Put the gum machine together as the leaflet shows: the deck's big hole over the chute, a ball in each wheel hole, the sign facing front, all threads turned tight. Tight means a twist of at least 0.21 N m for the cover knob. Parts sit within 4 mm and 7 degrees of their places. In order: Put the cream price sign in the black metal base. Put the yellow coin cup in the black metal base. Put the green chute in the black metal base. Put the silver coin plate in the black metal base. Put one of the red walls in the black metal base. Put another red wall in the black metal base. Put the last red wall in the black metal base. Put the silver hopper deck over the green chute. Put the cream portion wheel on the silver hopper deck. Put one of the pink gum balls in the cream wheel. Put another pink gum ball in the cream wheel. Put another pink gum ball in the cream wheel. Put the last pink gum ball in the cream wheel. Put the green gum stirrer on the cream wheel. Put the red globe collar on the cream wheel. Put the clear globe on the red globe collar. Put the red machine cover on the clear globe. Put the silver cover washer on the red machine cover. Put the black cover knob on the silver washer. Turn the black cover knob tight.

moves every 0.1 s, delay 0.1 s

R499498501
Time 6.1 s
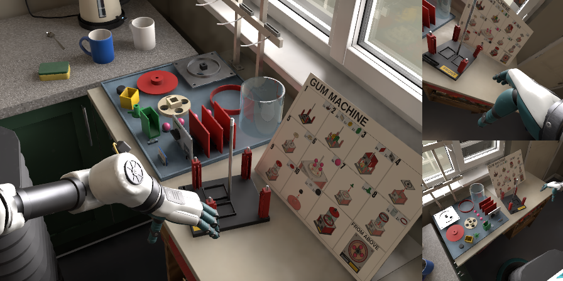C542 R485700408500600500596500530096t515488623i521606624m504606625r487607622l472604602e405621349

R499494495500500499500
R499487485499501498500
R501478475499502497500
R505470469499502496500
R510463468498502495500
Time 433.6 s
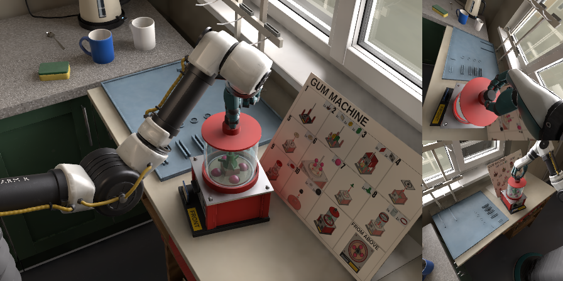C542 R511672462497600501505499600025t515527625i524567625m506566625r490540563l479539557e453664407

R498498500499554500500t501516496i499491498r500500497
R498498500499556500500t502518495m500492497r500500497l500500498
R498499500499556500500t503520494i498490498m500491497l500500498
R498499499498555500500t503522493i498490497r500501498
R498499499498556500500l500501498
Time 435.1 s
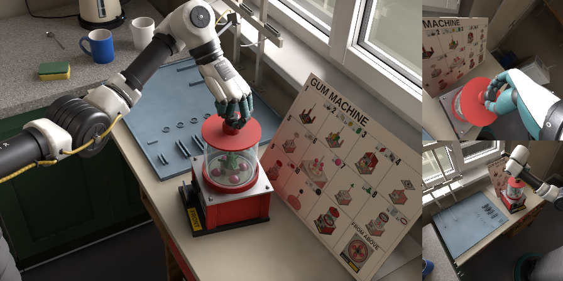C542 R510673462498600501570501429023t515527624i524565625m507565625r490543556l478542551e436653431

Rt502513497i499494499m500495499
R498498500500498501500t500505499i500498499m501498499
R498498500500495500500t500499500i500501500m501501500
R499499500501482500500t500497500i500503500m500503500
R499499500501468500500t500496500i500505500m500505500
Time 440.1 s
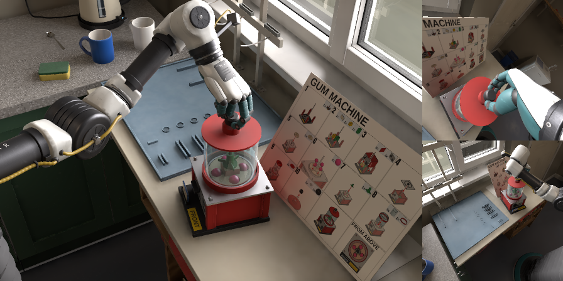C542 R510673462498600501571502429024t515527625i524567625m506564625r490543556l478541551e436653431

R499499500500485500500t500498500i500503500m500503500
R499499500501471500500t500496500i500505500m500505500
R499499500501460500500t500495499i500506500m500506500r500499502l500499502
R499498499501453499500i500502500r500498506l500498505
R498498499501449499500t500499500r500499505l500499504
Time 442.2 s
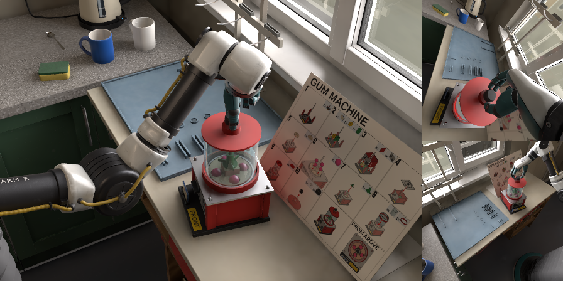C542 R511673462498600501503499600034t515522625i524571625m507572625r490540566l478539560e453664407

Rt500505500i500495500m500495500
Rt500500499i500493500m500494500
Ri499497500m500494500
Rt500501500m500499500
Rt501511498i499495498m500498498r500500499l501501499
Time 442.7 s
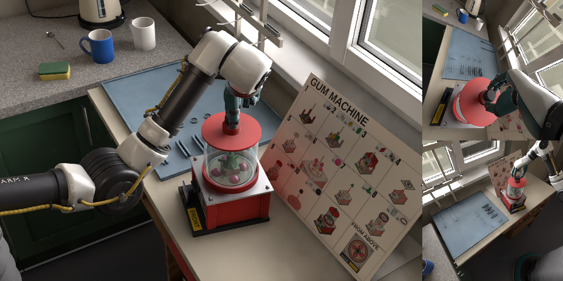C542 R511673463498600501503499600026t515524624i524567626m507565626r490540566l478539560e453664407

Rt502518496i499492497m499495497r500500497l501500497
Rl501501497
Ri499491498r500500497
R498498501500513500500t501514496i499490497r500500497l501501497
R498498500499534500500m500494498
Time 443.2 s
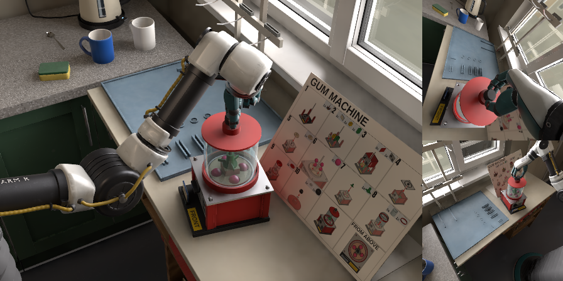C542 R511673462498600501505499600023t515528624i524567626m506565625r490540563l479540557e453664407

R497498500499549500500t501515496i498490497r500500497
R497498500499555500500t503517495i498489497r500501497l500500498
R498498500499556500500t504519495m500493498l500500498
R498498500498556500500t505520494i498488497m500493497r500501497l500500498
R498498500498556500500l500501498
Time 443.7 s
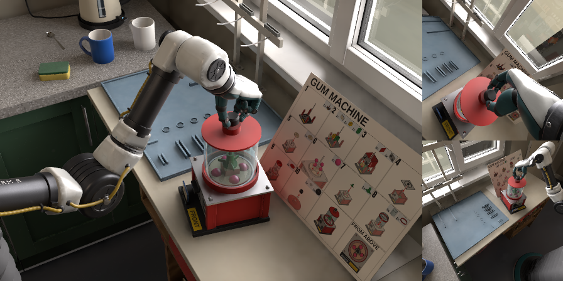C542 R511673462497600502579501561022t513528624i525566625m506564625r490541558l479540553e442674414

R498498500498556500500r500501498
R498498500498557500500
R498499500498556500500
R498498500498553500500t506520494r499502499l500501499
R498498500498548500500
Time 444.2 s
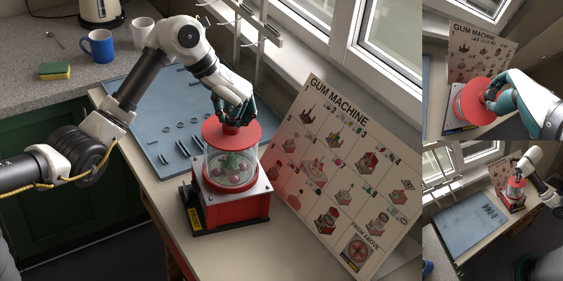C542 R510673462498600502595503470022t513528624i525566626m506564624r490542556l478541551e434668426

R498498500498542500500
R498498500499527500500
hold
hold
hold
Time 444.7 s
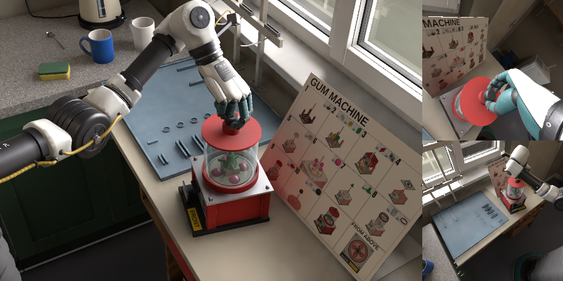C542 R510673462498600501570502429022t513528624i525566626m506564624r490543556l478542551e436653431

R499498500500498500500t503510497i498494498m500497499
R499498500500494500500t499500500i500499500m500500501
R499498500501481500500t500498500i500502500m500502500
R499499500501467500500t500496500i500504500m500504500
R499499500501457500500t501495500i500506500m500507500r500499502l500499501
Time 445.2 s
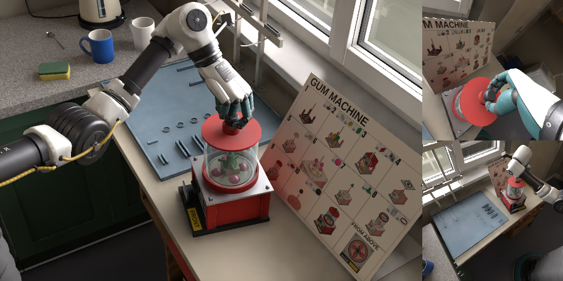C542 R510673462498600501582503442026t513525624i525567626m506565625r490543556l478542551e436656430

R499498500501451500500t501496500i499505500m500507500r501496504l501497503
R499498499501447499500t502498500i499502500r500499505l500499504
R498498499501446499500t501500500m501501500r500499503l501498504
R499498500501446499500r500500506l501499506
R499498501501445499500
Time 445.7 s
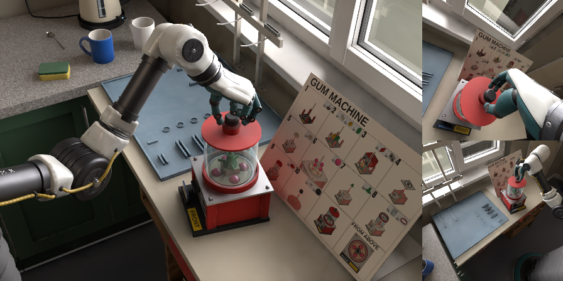C542 R511673462497600501597502526036t515521624i524572626m506572625r490541560l478540555e435672422

R499498501501445499500r500500504
R498498501502445500500r500500502
R498498501502446500500
R498498500502445500500
R498498500501455500500
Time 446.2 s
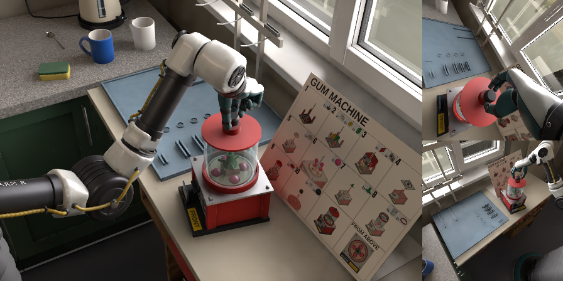C542 R511673463499600500535500594035t515521624i524572626m507572625r490540566l479539559e447671410

R498497500501475501500
R498498500501491501500
hold
hold
hold
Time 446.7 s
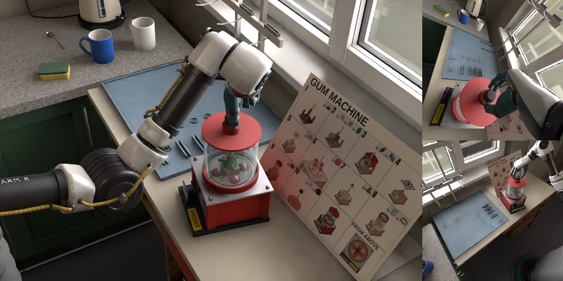C542 R511673463498600501502499600035t515521624i524572626m507572625r490540566l479539559e453664407

hold
Rt500505500i500494499m500496500
hold
Ri500495500m500496500
Rt500504500i500496500m500496500
Rt500499500i500501500m500496500
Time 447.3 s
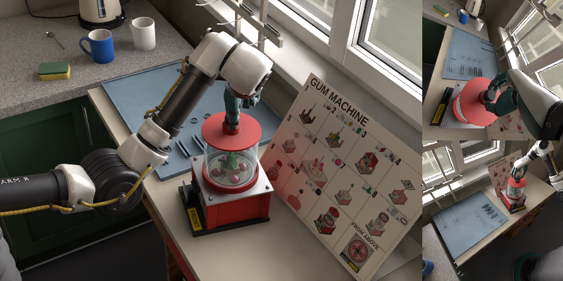C542 R511673462498600501503499600027t515525624i524567625m507567625r490540566l479539559e453664407

Ri500502500m500496500
Rt501502500i500499500m499500500
R498498500t501508498i500495499m500498499r500500499
Rt501511498i499494499m500497499r500500497l500500497
Rt501511498i499495499m500496499l501500497
R498498500499510500500t501512497i499494498m500495498r500500497
R498498500499530500500t501514496i499493498m499494497r500500497l501501497
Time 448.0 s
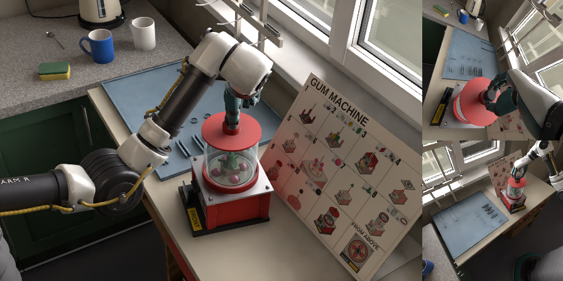C542 R511673462498600501503499600024t515527624i524566625m507565625r490540563l479539557e453664407

R498498500499547500500i499492498
R498498500499555500500t502516496i499492498m499493498r500500497
R498498500499556500500t503517495i499491498m500493498r500500497l500500498
R498498500498556500500t503519494i499490497m500492497l500500498
R498498500498556500500t504520494r500501498
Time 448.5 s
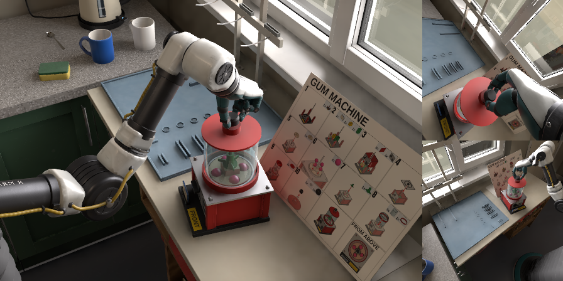C542 R511673462497600502570501572022t514527624i524566625m506564625r490540559l479540554e443674413

R497498500498555500500l500501499
R497498500498556500500r499501498l500501499
R497498500498556501500
R498498501498553501500
R498498501498548500500r500502499l500501499
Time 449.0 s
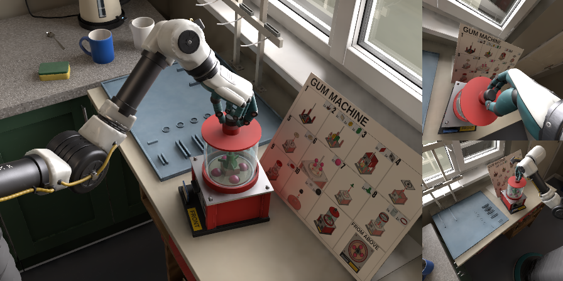C542 R510673462497600502598503482022t514528624i524565625m506564624r490541557l479541552e434668426

R498498501498544500500
R498498500499530500500
hold
hold
hold
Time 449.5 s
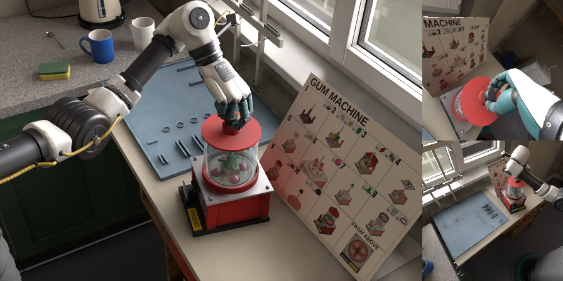C542 R510673462499600501571502429022t513527624i524565625m506564624r490543556l478542551e436653431

R498498500500499501500t503512497i499494499m500495499
R498498500500494500500t500502500i500499500m500499500
R499498500500481500500t500498500i500502500m500502500
R499499500501467500500t499496500i500504500m500504500
R499499500501457500500t499496500i500504500m500505500
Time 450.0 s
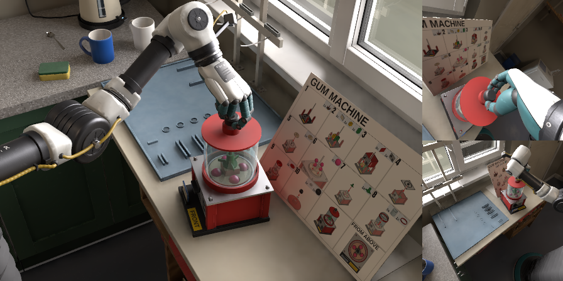C542 R510673462498600501578502437025t514526624i525566625m506565625r490543556l478542551e435657430

R499498499501451499500i500503500
R499498499501448499500t500498500i500501500
R499498500501446499500t501499500i500501500m500502500r500499502l500499501
R499498500501445499500i499501500r500498506l500498505
R499498500501445499500t502500500m500502500r500499505l500499504
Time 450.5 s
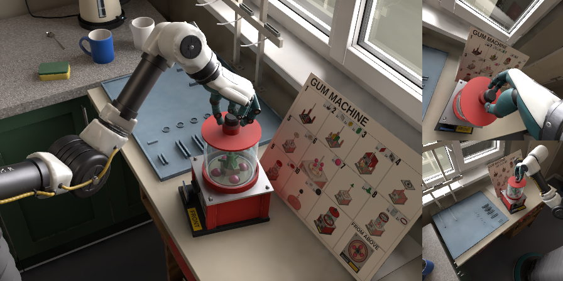C542 R511673462497600501599502516033t513522624i525570625m506570625r490543556l478542551e435672422

R499498500501445500500r500499503l501499506
R498498501501445500500r500498503
R498498501502445500500r500498504l501499504
R498498501502446500500r500499503l500500502
R499498500502455500500r500500502
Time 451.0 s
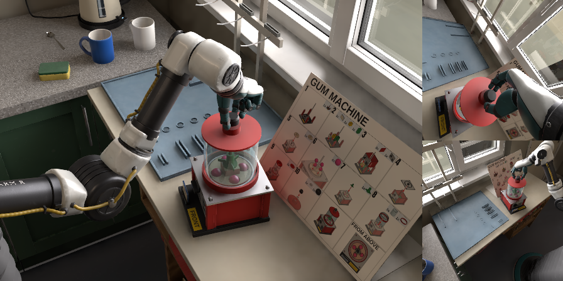C542 R511673463499600500543501590035t515522624i524571625m506572625r490539563l479539558e447671410

R498497500501475501500r500501501l500500501
R498498500501492501500r500501501
hold
hold
Rt500505500i500496500m500496500
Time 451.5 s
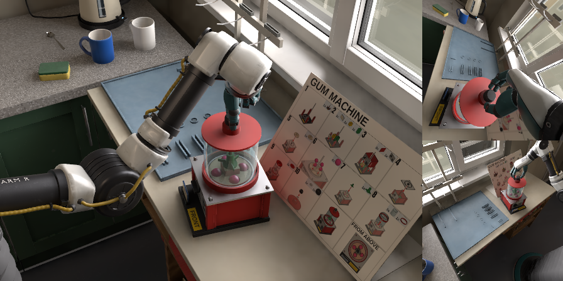C542 R511673463498600501503499600035t515522624i524571625m506572625r490540566l479539560e453665407

hold
Rt500505500i500496500m500496500
Rt500499500i500496500m500496500
Ri500495500m500496500
Ri500501500m500496500
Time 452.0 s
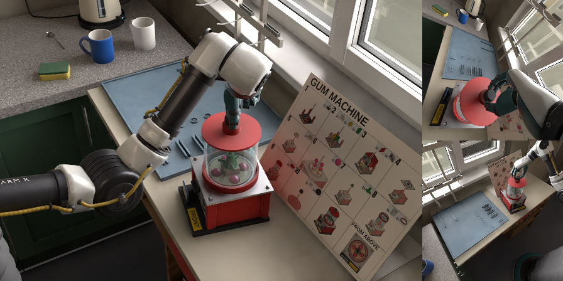C542 R511673462498600502503499600027t515525625i524567625m506567625r490540566l479539560e453664407

Rm500496500
Ri500502500m500496500
Rt501506499i500496499m500499499l500500499
Rt501511498i499493499m500497498r500500497l500500497
R498498499499502500500l501500497
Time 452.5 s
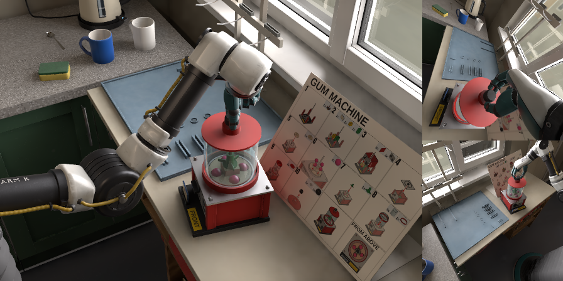C542 R511673463498600502503498600027t515524624i524567625m506564626r490540566l479539560e453664407

R498498500499519500500t501511498i499494499m500495498r500500497
R498499500499540500500t501512497i499493498m500493498r500500497l501501497
R497499499499553500500t501513497i499493498
R497499499499555500500t502515496i499492498m500493498r500500497
R497499500498555501500t503517496i499491498m500491497r500500497l500500498
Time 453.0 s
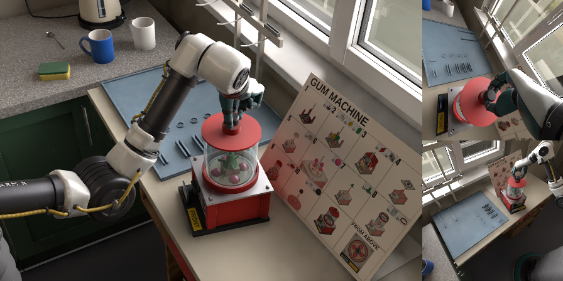C542 R511673462498600501547500588024t514526624i524565625m506564625r490540561l479540555e447672410

R497499500498555501500t504519495i499490497m500490496l500500498
R497499500498556501500r500501497l500500498
R497499500498556500500l500501498
R497499500497556500500m499491496
R497499501497556501500
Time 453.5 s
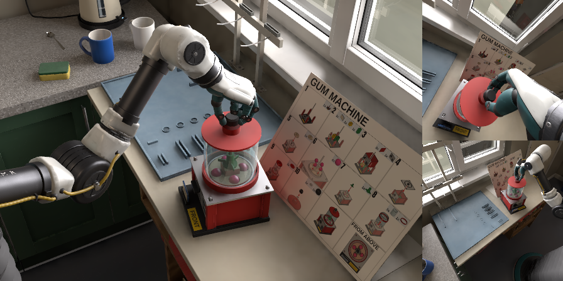C542 R511673462497600502599502513023t513526624i525564625m507564625r490541557l479540552e435672423

R497499501498552501500t506519494r499501499l500501499
R497499500498547500500
R497499500498538500500
R497498499499522500500t510519495m499489496r500502500
R497498499
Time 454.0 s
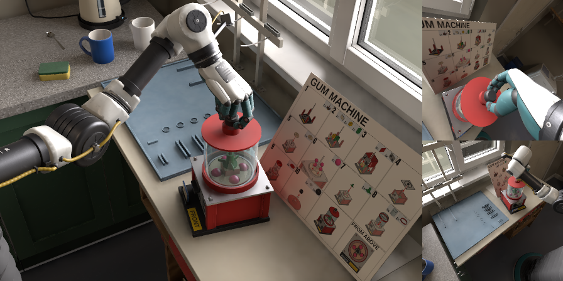C542 R510673462498600501575502434023t511526624i525564625m507565625r490542556l478542551e436655430

hold
hold
R497499499500499501500t505511498i498495499m500493498
R497499499500494501500t500502500i500499500m500499500
R497499499501480500500t499498500i500502500m500502500
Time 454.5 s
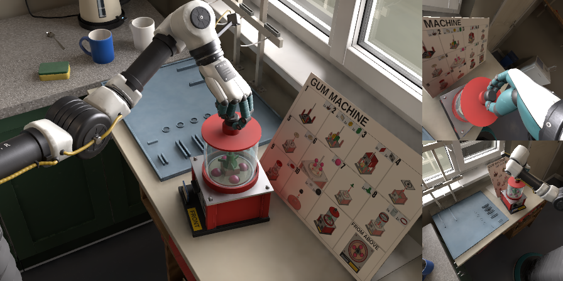C542 R510673462498600501572502430024t513526624i525564625m506566625r490543556l478542551e436653431

R497499499501467500500t499496500i500504500m500504500
R498499499501457500500t499495500i500504500m500505500
R500498500501450499500t500497500
R500497500501458499500i500501500
R499497500501477499500t501500500i499502500r500499502l500499501
